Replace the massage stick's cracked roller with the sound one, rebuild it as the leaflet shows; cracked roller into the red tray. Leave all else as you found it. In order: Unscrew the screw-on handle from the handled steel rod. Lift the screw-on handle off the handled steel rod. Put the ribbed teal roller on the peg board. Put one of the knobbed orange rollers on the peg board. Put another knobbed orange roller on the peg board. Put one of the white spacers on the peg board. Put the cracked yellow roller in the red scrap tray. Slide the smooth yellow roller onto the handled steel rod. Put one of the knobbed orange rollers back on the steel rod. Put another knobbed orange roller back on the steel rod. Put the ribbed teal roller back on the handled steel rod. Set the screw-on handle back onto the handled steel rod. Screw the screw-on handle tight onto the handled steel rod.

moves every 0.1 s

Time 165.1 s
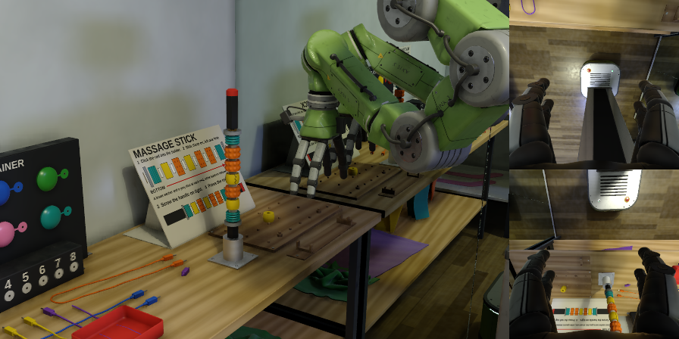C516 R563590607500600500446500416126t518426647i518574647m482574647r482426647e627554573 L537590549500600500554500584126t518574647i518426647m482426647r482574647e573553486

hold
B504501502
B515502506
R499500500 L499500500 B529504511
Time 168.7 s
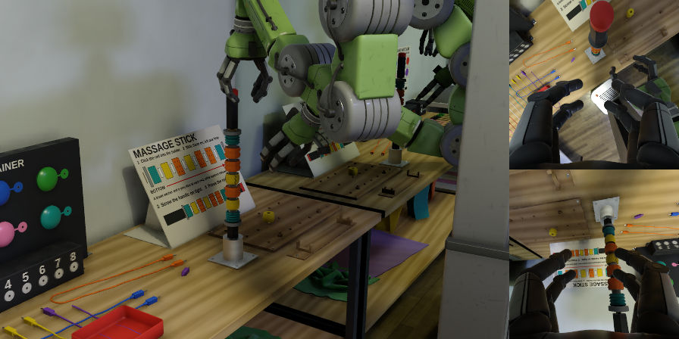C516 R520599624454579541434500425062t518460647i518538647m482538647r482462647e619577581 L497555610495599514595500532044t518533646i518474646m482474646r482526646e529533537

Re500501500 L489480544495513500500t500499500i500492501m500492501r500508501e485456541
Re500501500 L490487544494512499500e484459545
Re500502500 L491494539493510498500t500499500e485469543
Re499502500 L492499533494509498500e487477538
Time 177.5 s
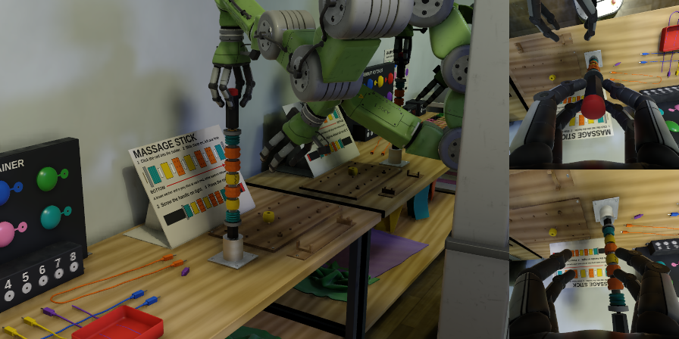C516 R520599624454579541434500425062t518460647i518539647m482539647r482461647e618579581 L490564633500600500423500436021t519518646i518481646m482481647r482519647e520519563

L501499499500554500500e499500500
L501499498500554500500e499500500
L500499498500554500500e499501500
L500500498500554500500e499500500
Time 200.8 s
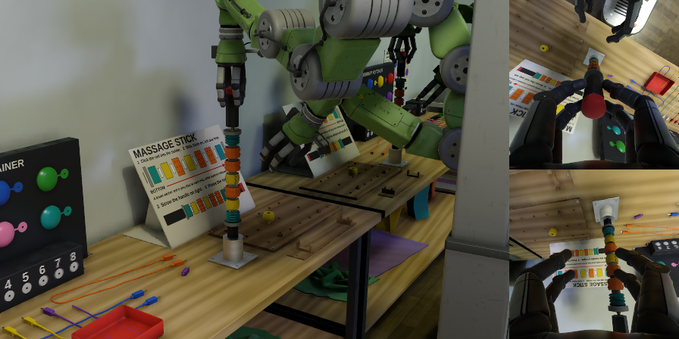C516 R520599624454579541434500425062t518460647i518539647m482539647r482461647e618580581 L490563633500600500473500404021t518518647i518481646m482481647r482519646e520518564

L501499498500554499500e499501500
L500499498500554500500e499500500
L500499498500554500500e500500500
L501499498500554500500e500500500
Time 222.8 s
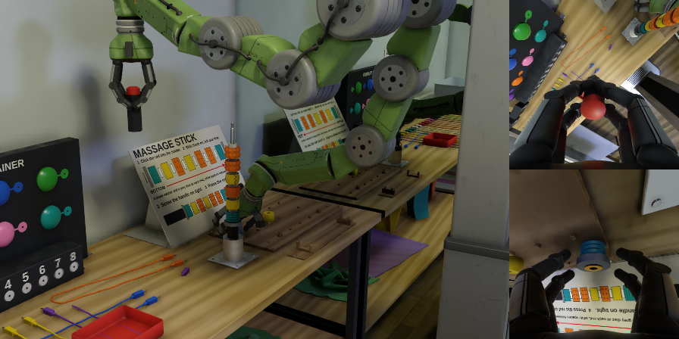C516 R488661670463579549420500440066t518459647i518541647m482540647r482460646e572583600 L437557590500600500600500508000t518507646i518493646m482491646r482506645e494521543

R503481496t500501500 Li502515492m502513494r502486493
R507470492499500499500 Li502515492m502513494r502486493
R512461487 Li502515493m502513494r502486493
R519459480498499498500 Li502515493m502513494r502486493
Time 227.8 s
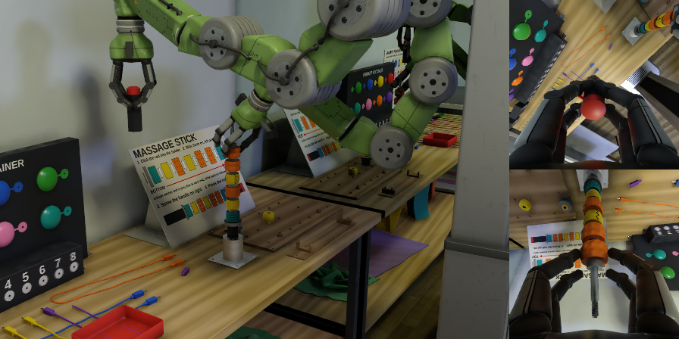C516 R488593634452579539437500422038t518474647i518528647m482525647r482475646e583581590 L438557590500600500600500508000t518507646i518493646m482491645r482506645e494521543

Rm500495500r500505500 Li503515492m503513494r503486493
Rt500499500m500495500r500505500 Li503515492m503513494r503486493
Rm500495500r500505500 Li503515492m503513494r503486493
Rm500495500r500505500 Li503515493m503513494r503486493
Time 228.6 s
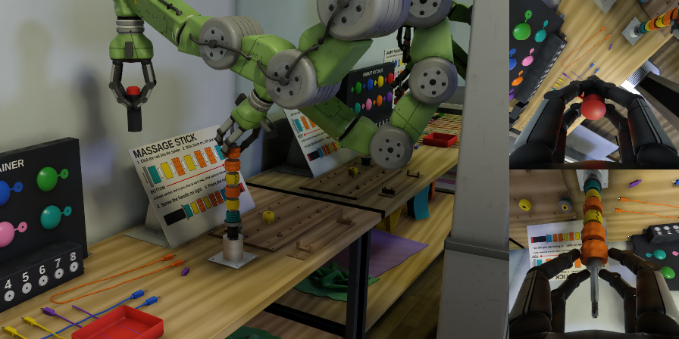C516 R488593634452579539437500422039t518473647i518528647m482514647r482486647e583581590 L438557590500600500600500508000t518507646i518493646m482491645r482506645e494521543

Rm500495500r500505500 Li503515493m503513494r503486493
Rm500495500r500505500 Li503515493m503513494r503486493
Rm500494500r500505500 Li503515492m503513494r503486493
Rm500494500r500505500 Li503515492m503513494r503486493
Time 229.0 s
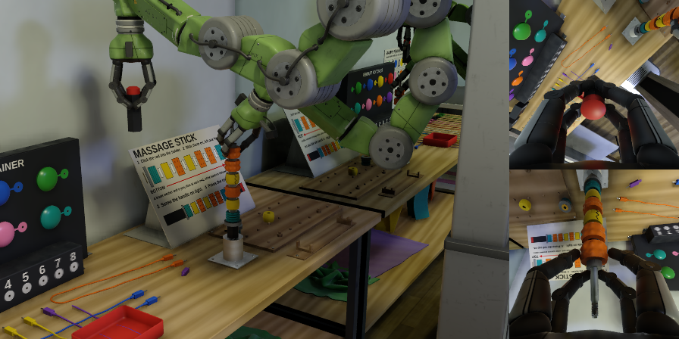C516 R488593634452579539437500422039t518473647i518528647m482507647r482492647e583581590 L437557590500600500600500508000t518507646i518493646m482491645r482506645e494521543

Rt500502499i500497499m500498499r500501499 Li503515492m503513494r503486493
Rt500506498i500492498m500495497r500505497 Li503515493m503513494r503486493
Rt500509497i500487496m500490494r500510494 Li503515493m503513494r503486493
R501496500t500510497i500485496m500488494r500512494 Li503515492m503513494r503486493
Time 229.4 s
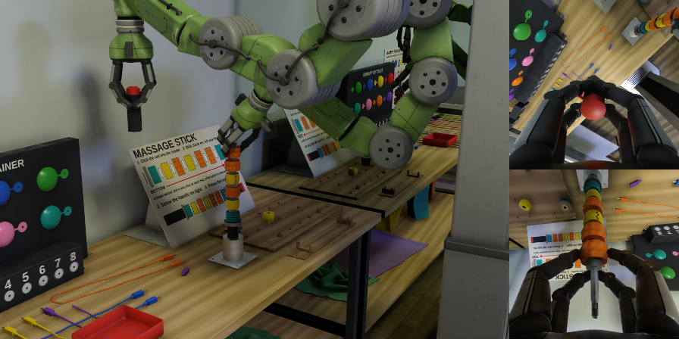C516 R488593634452579539437500422036t518474646i518526646m482505646r482494645e583581590 L437557590500600500600500508000t518507646i518493646m482491645r482506645e494521543

R501490499 Li503515492m503513494r503486493
R501481499i500487497 Li503515492m503513494r503486493
R501470499 Li503515493m503513494r503486493
R501459500 Li503515493m503513494r503486493
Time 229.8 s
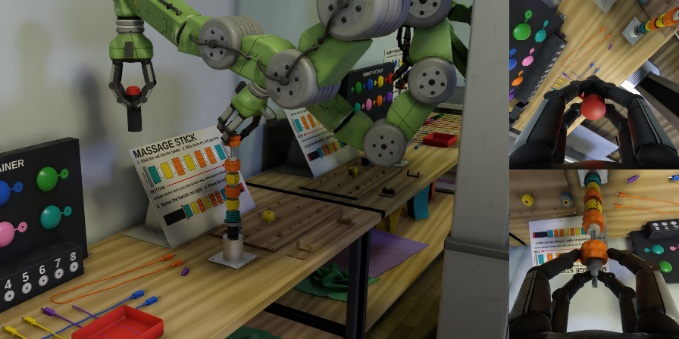C516 R488583634452579539437500422035t518475646i518526646m482505646r482494645e579580591 L437557590500600500600500508000t518507646i518493646m482491645r482506645e494521543

R501452499 Li503515493m503513494r503486493
R501454500 Li503515492m503513494r503486493
R502464502 Li503516492m503513494r503486493
R506477509500503499500 Li503516492m503513494r503486493
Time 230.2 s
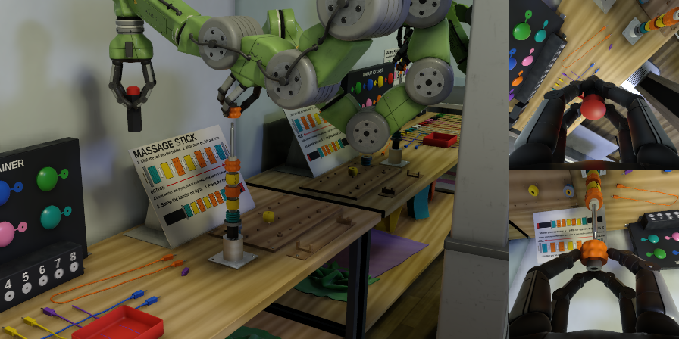C516 R489566635452579539437500423035t518475646i518526646m482505646r482494645e570573594 L437557590500600500600500508000t518507646i518493646m482491645r482506645e494521543

R513489519500506499500 Li503515492m503513494r503486493
R518496527500509499500 Li503515492m503513494r503486493
R520500530499511499500 Li503515492m503513494r503486493
R518504528499511499500 Li503515493m503513494r503486493
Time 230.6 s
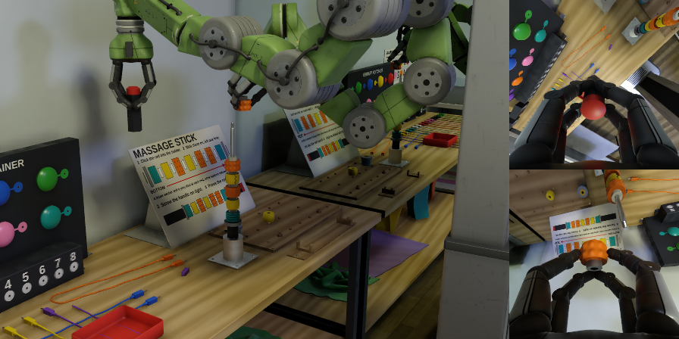C516 R496565647459580544427500432035t518475646i518526646m482505646r482494645e570571597 L438557590500600500600500508000t518507646i518493646m482491645r482506645e494521543

R513508521499510499500 Li503515493m503513494r503486493
R510513515500507499500 Li503515493m503513494r503486493
R509519512 Li503515492m503513494r503486493
R508529510 Li503516492m503513494r503486493
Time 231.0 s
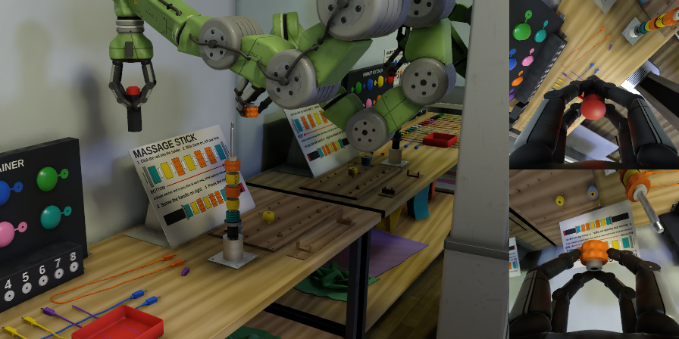C516 R500572654464581546422500438035t518475646i518526646m482505646r482494645e572574598 L437557590500600500600500508000t518507646i518493646m482491645r482506645e494521543

R507541509 Li503516492m503513494r503486493
R505549506 Li503515492m503513494r503486493
R503552502500501501500 Li503515492m503513494r503486493
R502553499 Li503515492m503513494r503486493
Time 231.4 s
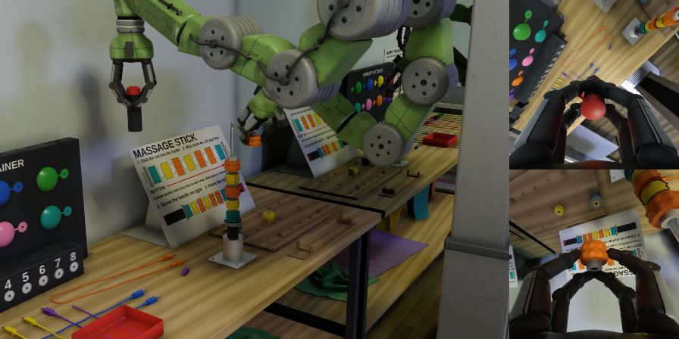C516 R502594657464581547421500439035t518475646i518526646m482505646r482494645e581581594 L438557590500600500600500508000t518507646i518493646m482491645r482506645e494521543

R502553499 Li503515493m503513494r503486493
R502553499 Li503515493m503513494r503486493
R501554499 Li503515493m503513494r503486493
R501553499 Li503515492m503513494r503486493
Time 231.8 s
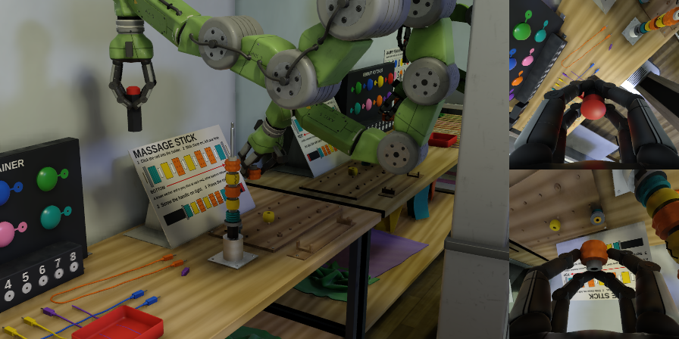C516 R502617657464581547421500439035t518475646i518526646m482505646r482494645e589584590 L438557590500600500600500508000t518507646i518493646m482491645r482506645e494521543

R501553499 Li503516492m503513494r503486493
R502553500 Li503516492m503513494r503486493
R503553501 Li503515492m503513494r503486493
R503553501501501501500 Li503515492m503513494r503486493
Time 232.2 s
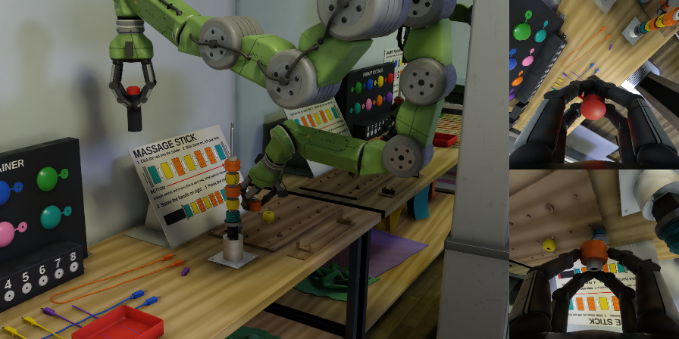C516 R503640658464581547421500439035t518475646i518526646m482505646r482494645e591586588 L438557590500600500600500508000t518507646i518493646m482491645r482506645e494521543

R503552502502502501500 Li503515492m503513494r503486493
R504545502502501502500 Li503515493m503513494r503486493
R504536502502501502500 Li503515493m503513494r503486493
R503525501 Li503515493m503513494r503486493
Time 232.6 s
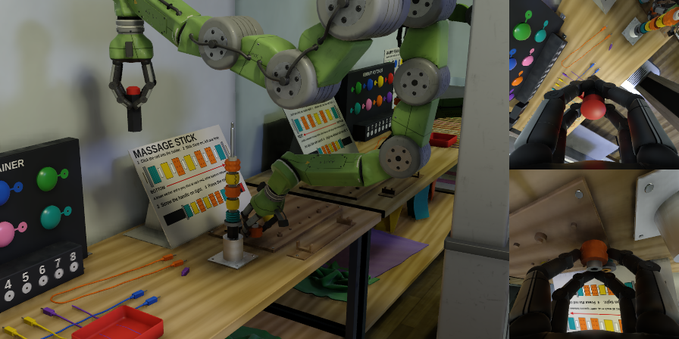C516 R504658660464579550419500441035t518475646i518526646m482505646r482494645e590586589 L437557590500600500600500508000t518507646i518493646m482491645r482506645e494521543

R501515499 Li503515492m503513494r503486493
R500507499 Li503516492m503513494r503486493
Li503516492m503513494r503486493
Li503515492m503513494r503486493
Li503515492m503513494r503486493
Li503515492m503513494r503486493
Rt500505499i500493499m500494498r500506498 Li503515493m503513494r503486493
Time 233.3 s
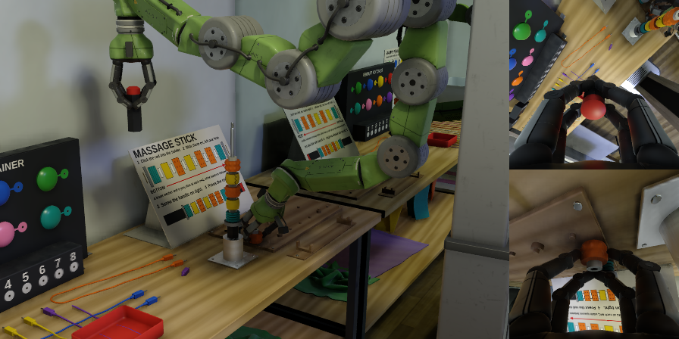C516 R504661659463579550419500441035t518475646i518526646m482505646r482494645e589586590 L438557590500600500600500508000t518507646i518493646m482491645r482506645e494521543

R501500500t500501500i500499500m500499500r500501500 Li503515493m503513494r503486493
Rt500499500i500501500m500501500r500499500 Li503515493m503513494r503486493
Rt500498500i500501500m500501500r500498500 Li503515492m503513494r503486493
Rt500498499i500502499m500502499r500498499 Li503516492m503513494r503486493
Rt500497500i500503500m500503500r500497500 Li503516492m503513494r503486493
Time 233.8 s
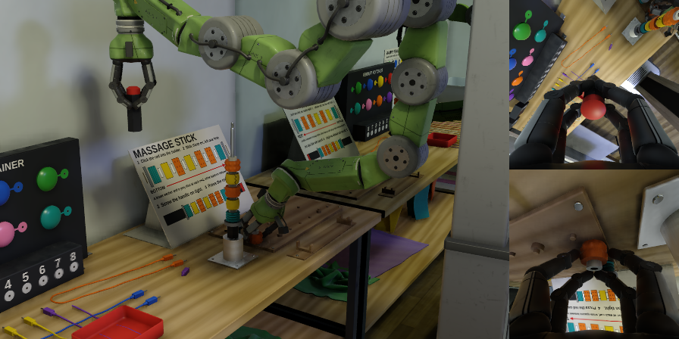C516 R504662660464579550419500441041t518472646i518528646m482507646r482491645e589586590 L438557590500600500600500508000t518507646i518493646m482491645r482506645e494521543

Rt500492500i500508500m500513500r500487500 Li503515492m503513494r503486493
Rt500487501i500513500m500524501r500475501 Li503515492m503513494r503486493
Rt500485500i500515500m500529501r500472501 Li503515492m503513494r503486493
Rt500491500i500509500 Li503515493m503513494r503486493
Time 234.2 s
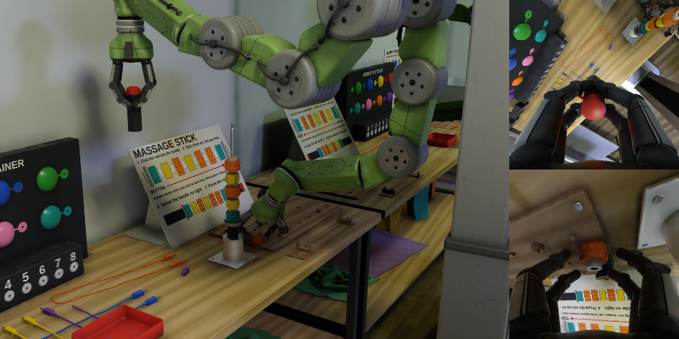C516 R504662660464579550419500441069t518457647i518542647m482533647r482466647e589586590 L438557590500600500600500508000t518507646i518493646m482491645r482506645e494521543

Rt500498500i500503500 Li503515493m503513494r503486493
Rt500502500i500498500 Li503515493m503513494r503486493
Rt500504500i500497500 Li503515492m503513494r503486493
Li503516492m503513494r503486493
R501494499 Li503516492m503513494r503486493
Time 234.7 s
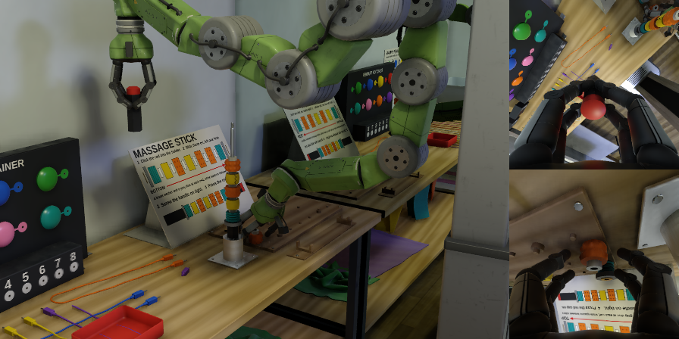C516 R504662660464579550419500441066t518459647i518541647m482540647r482460647e589586590 L438557590500600500600500508000t518507646i518493646m482491645r482506645e494521543

R502486498 Li503515492m503513494r503486493
R504475494 Li503515492m503513494r503486493
R506463489500499500500 Li503515492m503513494r503486493
R510457482500497500500 Li503515493m503513494r503486493
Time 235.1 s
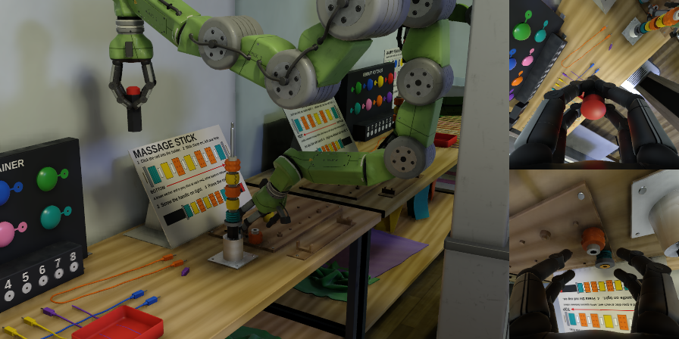C516 R505652657463579550420500441065t518460647i518541647m482540647r482460647e594586587 L437557590500600500600500508000t518507646i518493646m482491645r482506645e494521543

R513457475500496500500 Li503515493m503513494r503486493
R515458470500496500500 Li503515493m503513494r503486493
R515459469500495500500 Li503515492m503513494r503486493
R513459469501495500500 Li503516492m503513494r503486493
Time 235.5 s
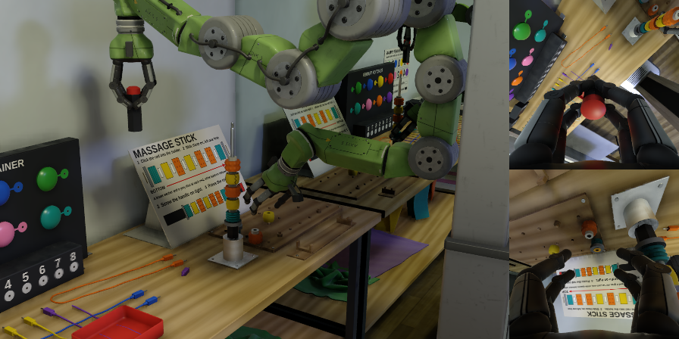C516 R511633645460579547424500435065t518460647i518541647m482540647r482460647e605584581 L438557590500600500600500508000t518507646i518493646m482491645r482506645e494520543

R509458469500495500500 Li503516492m503513494r503486493
R503457469500494500500 Li503515492m503513494r503486493
R496457470500493500500 Li503515492m503513494r503486493
R489458472500493500500 Li503515492m503513494r503486493
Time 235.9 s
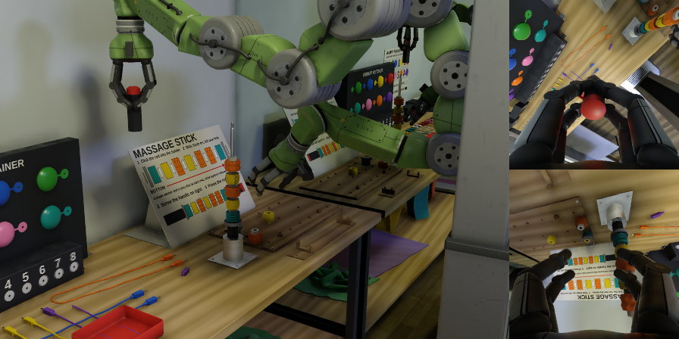C516 R513615632456578544429500429065t518460647i518541647m482540647r482460647e612582581 L438557590500600500600500508000t518507646i518493646m482491645r482506645e494520543

R482459474500492499500 Li503515493m503513494r503486493
R476464482500493499500 Li503515493m503513494r503486493
R471472495499495500500 Li503515493m503513494r503486493
R472480504 Li503515492m503513494r503486493
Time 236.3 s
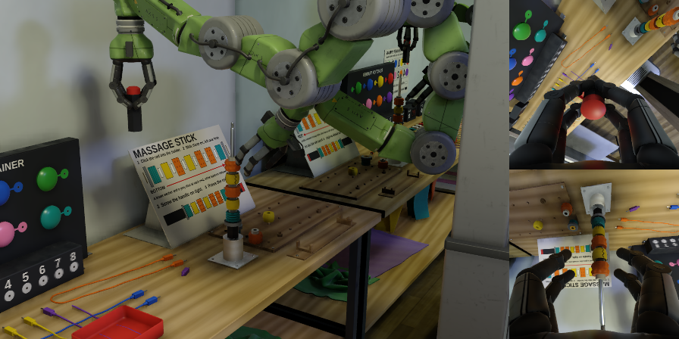C516 R503600625452579540436500423065t518460647i518541647m482540647r482460647e602582585 L438557590500600500600500508000t518507646i518493646m482491645r482506645e494521543

R479488508500499500500 Li503516492m503513494r503486493
R488495507 Li503516492m503513494r503486493
R495497504 Li503515492m503513494r503486493
Li503515492m503513494r503486493
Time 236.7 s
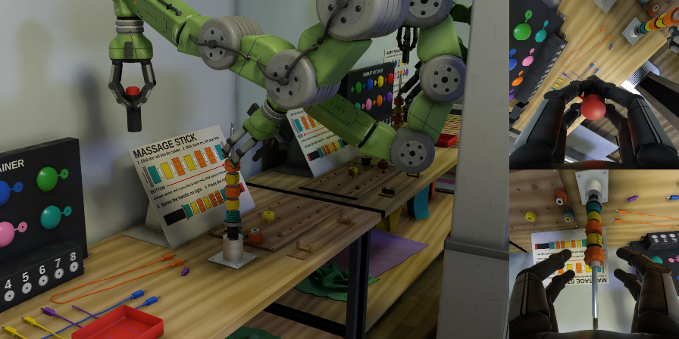C516 R496598628452579539437500422065t518460647i518541647m482540647r482460647e593582587 L437557590500600500600500508000t518507646i518493646m482491645r482506645e494521543

Li503515492m503513494r503486493
Li503515493m503513494r503486493
Li503515493m503513494r503486493
Li503515493m503513494r503486493
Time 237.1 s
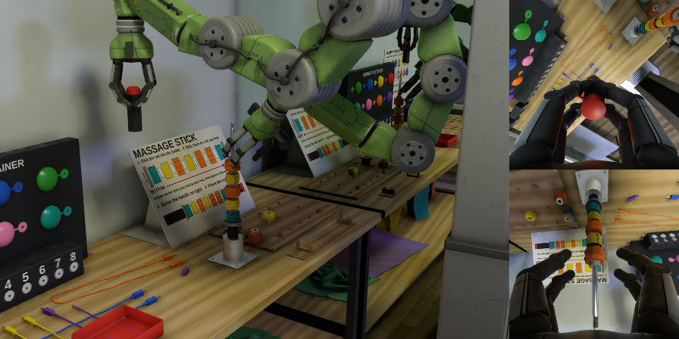C516 R496597628452579539437500422065t518460647i518541647m482540647r482460647e593582587 L438557590500600500600500508000t518507646i518493646m482491645r482506645e494521543

Li503515492m503513494r503486493
Li503516492m503513494r503486493
R498501501t500505500i500495500m500495500r500505500 Li503516492m504513494r503486493
R493503505 Li503515492m504513494r503486493
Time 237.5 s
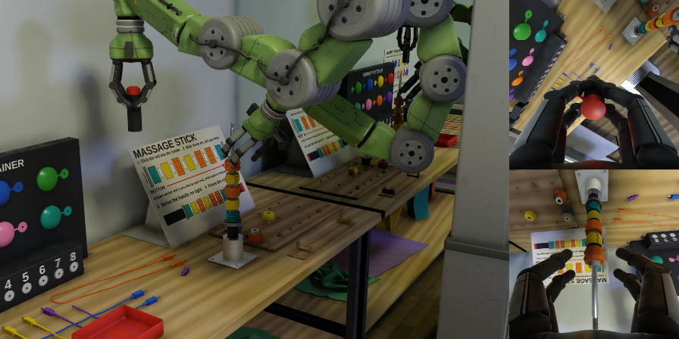C516 R495598629452579539437500422060t518462647i518539647m482538647r482462647e593582587 L438557590500600500600500508000t518507646i518493646m482491645r482506645e494521543

R488506510t500505500i500495500m500495500r500505500 Li503515492m504513494r503486493
R484508512t500505500i500495500m500495500r500505500 Li504515492m504513494r503486493
R486507511t500505500i500495500m500495500r500505500 Li504515493m504513494r503486493
R491504507t500505500i500495500m500494500r500505500 Li504515493m504513494r504486493
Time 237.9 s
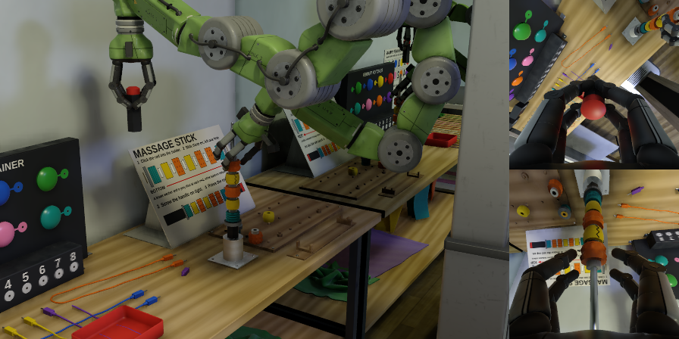C516 R489601634452579539437500422049t518468647i518533647m482532647r482468647e587583589 L437557590500600500600500508000t518507646i518493646m482491645r482506645e494521543

R496501503t500505500i500495500m500494500r500505500 Li504515493m504513494r504486493
Rt500505500i500495500m500494500r500505500 Li504515492m504513494r504486493
Rt500505500i500495500m500494500r500505500 Li504516492m504513494r504486493
R501499500t500505500i500495500m500494500r500505500 Li504516492m504513494r504486493
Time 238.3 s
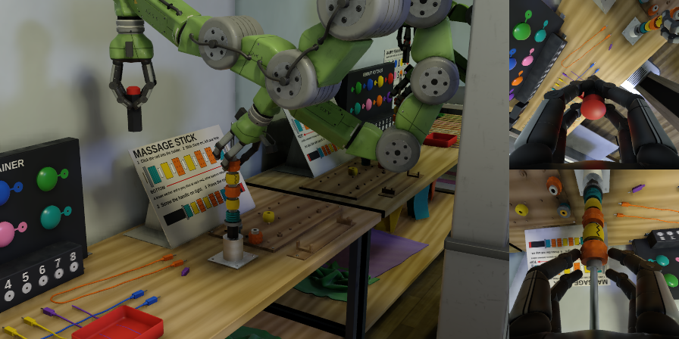C516 R488601634452579539437500422038t518474647i518528647m482525647r482474647e586583589 L438557590500600500600500508000t518507646i518493646m482491645r482506645e494521543

Rt500500499i500495500m500494500r500505500 Li504515492m504513494r504486493
Rt500499500i500499500m500494500r500505500 Li504515492m504513494r504486493
Rm500494500r500505500 Li504515492m504513494r504486493
Rm500494499r500505500 Li504515493m504513494r504486493
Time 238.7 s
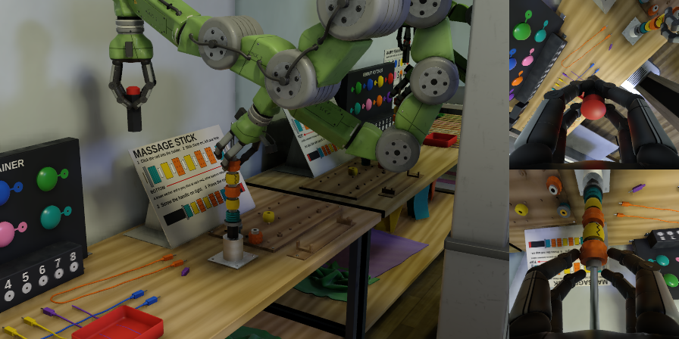C516 R488601635452579539437500422039t518472647i518527647m482518647r482480647e586583589 L437557590500600500600500508000t518507646i518493646m482491645r482506645e494521543

R501499499m500494500r500505500 Li504515493m504514494r504486493
Rm500494500r500505500 Li504515493m504514494r504486493
Rm500495500r500505500 Li504515492m504513494r504486493
Rm500494500r500505500 Li504516492m504513494r504486493
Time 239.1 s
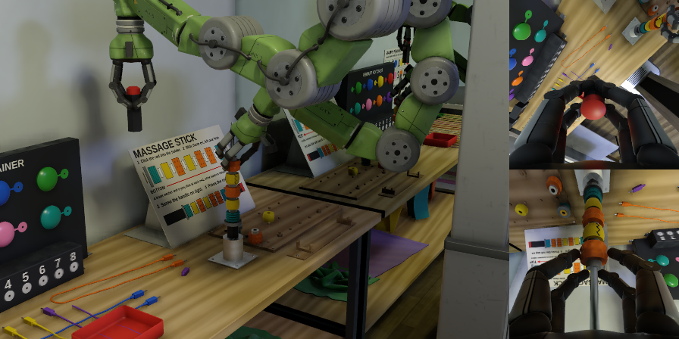C516 R488601634452579539437500422039t518472647i518527647m482511647r482485647e586583589 L438557590500600500600500508000t518507646i518493646m482491645r482506645e494521543

Rm500494500r500505500 Li504516492m504513494r504486493
Rm500494500r500505500 Li504515492m504513494r504486493
Rr500505500 Li504515493m504513494r504486493
Rr500505500 Li504515493m504514494r504486493
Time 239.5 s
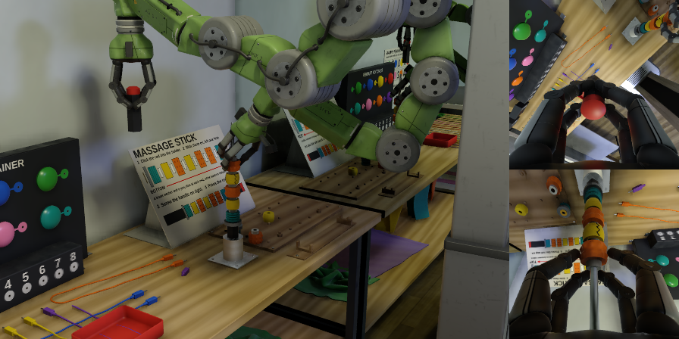C516 R488601634452579539437500422039t518472647i518527647m482505647r482491647e586583589 L437557590500600500600500508000t518507646i518493646m482491645r482506645e494521543

Rr500506500 Li504515492m504514494r504486493
Rt500504499i500494499m500494498r500505498 Li504516492m504513494r504486493
Rt500508498i500489497m500489495r500509495 Li504516492m504513494r504486493
R501496499t500511497i500484495m500485492r500512493 Li504515493m504513494r504486493
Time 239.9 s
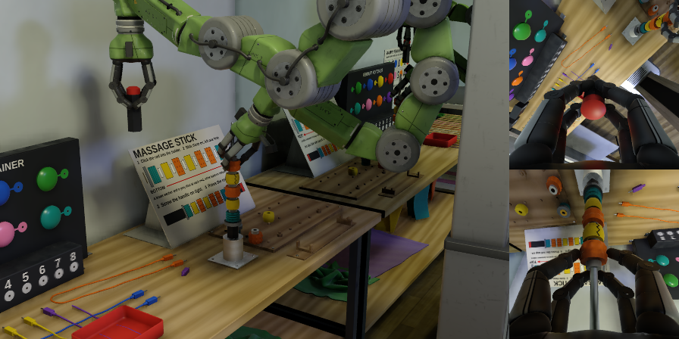C516 R488601634452579539437500422036t518474647i518526647m482504647r482493647e586583589 L437557590500600500600500508000t518507646i518493646m482491645r482506645e494521543

R501491499i500486496 Li504515493m504514494r504486493
R501481499t500511497i500486496m500486493r500513494 Li504515492m504514494r504486493
R501470499 Li504516492m504513494r504486493
R500459499 Li504516492m504513494r504486493
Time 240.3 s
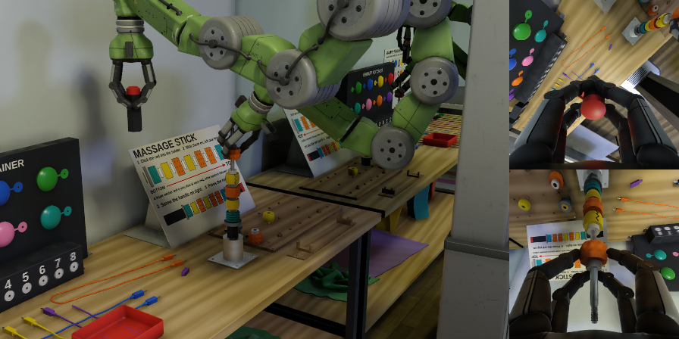C516 R488594634452578539437500422035t518474647i518525646m482504646r482493646e584581590 L438557590500600500600500508000t518507646i518493646m482491645r482506645e494521543

R500451500 Li504515492m504513494r504486493
R501448500 Li504515492m504514494r504486493
R501450499 Li504515493m504514494r504486493
R502458501 Li504515493m504513494r504486493
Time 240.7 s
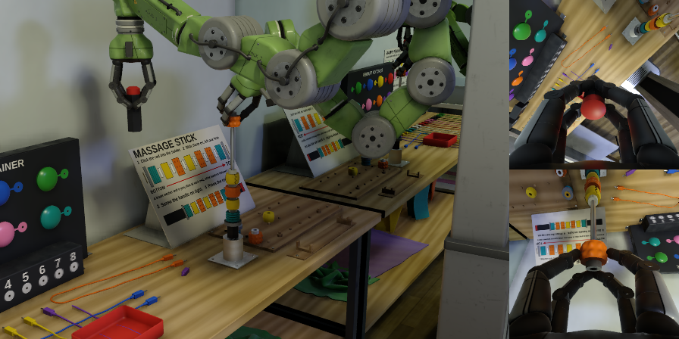C516 R488573634452578539437500422035t518474647i518525646m482504646r482493646e573576593 L437557590500600500600500508000t518507646i518493646m482491645r482506645e494521543

R504470505500502500500 Li504515493m504513494r504486493
R510482514500505500500 Li504516492m504514494r504486493
R517492525499508499500 Li504516492m504514494r504486493
R523501534499511499500 Li504516492m504513494r504486493
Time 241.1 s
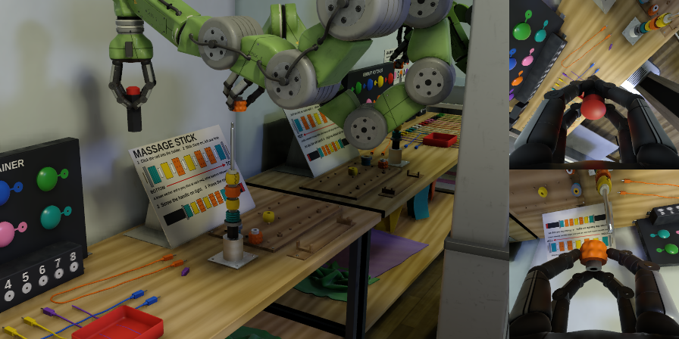C516 R493564643456579542431500428035t518474647i518525646m482504646r482493646e570571596 L437557590500600500600500508000t518507646i518493646m482491645r482506645e494521543

R527508538500515499500 Li504515492m504513494r504486493
R526518537500515499500 Li504515492m504514494r504486493
R522529532500510500500 Li504516492m504514494r504486493
R518539526500506500500 Li504515493m504514494r504486493
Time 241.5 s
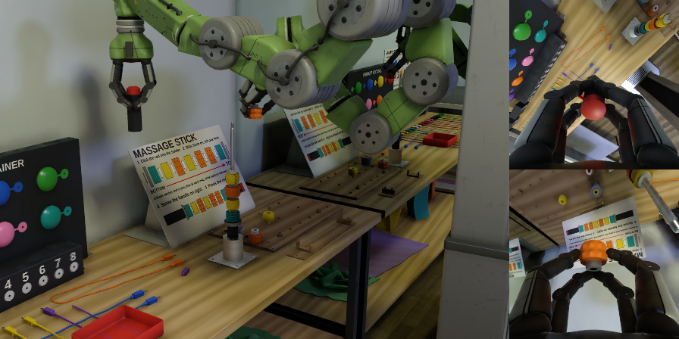C516 R503574658464580549419500441035t518474647i518525646m482504646r482493646e574575598 L438557590500600500600500508000t518507646i518493646m482491645r482506645e494521543

R515546520501505500500 Li504515493m504513494r504486493
R512549516501504500500 Li504515493m504513494r504486493
R511550513501504500500 Li504516492m504514494r504486493
R510550512500504500500 Li504516492m504514494r504486493
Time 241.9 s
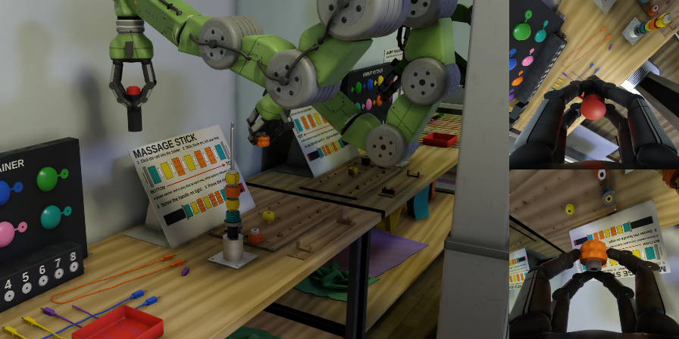C516 R508593665467580551416500446035t518474647i518525646m482504646r482493646e583581594 L438557590500600500600500508000t518507646i518493646m482491645r482506645e494521543

R510551512500504501500 Li504516492m504514494r504486493
R509551512501504501500 Li504516492m504514494r504486493
R509550512501504500500 Li504516492m504514494r504486493
R510551512501504500500 Li504516492m504514493r504486493
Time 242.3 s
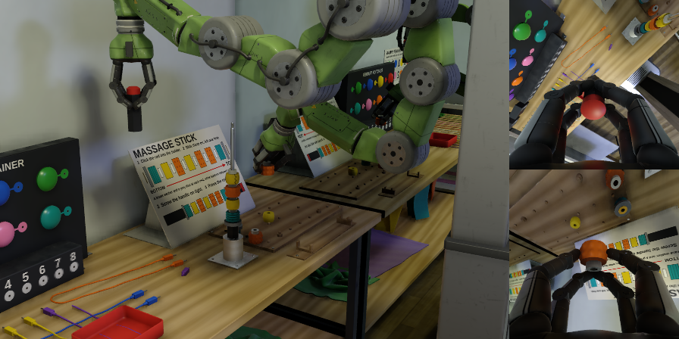C516 R512615671471580553413500451035t518474647i518525646m482504646r482493646e589584591 L438557590500600500600500508000t518507646i518493646m482491646r482506645e494521543

R509550512501504501500 Li504516492m504514493r504486493
R509551511500504501500 Li504516492m504514494r504486493
R508551510500503500500 Li504515492m504513494r504486493
R507552508501503500500 Li504515492m504513494r504486493
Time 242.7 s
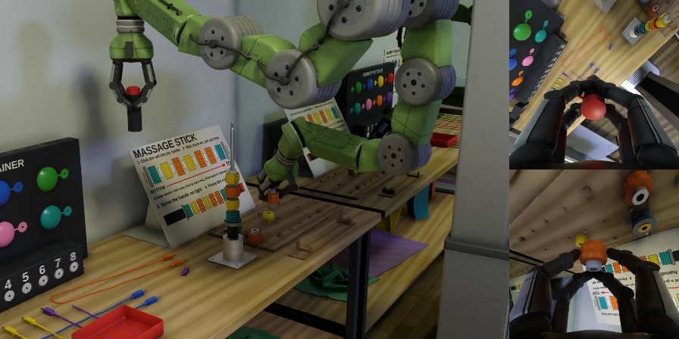C516 R516640677474580554410500457035t518474647i518525646m482504646r482493646e590585591 L438557590500600500600500508000t518507646i518493646m482491645r482506645e494521543

R505551507 Li504515492m504513494r504486493
R504545504501501501500 Li504515493m504513494r504486493
R503535502501501501500 Li504515493m504513494r504486493
R502525500 Li504515493m504513494r504486493
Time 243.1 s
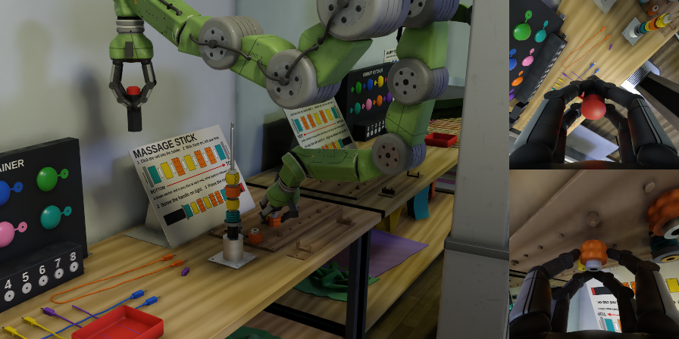C516 R518658680475579556409500459035t518474647i518525646m482504646r482493646e588586593 L438557590500600500600500508000t518507646i518493646m482491645r482506645e494521543

R501515499 Li504516492m504513494r504486493
R500507498 Li504516492m504513494r504486493
R500502499 Li504516492m504513494r504486493
Li504515492m504513494r504486493
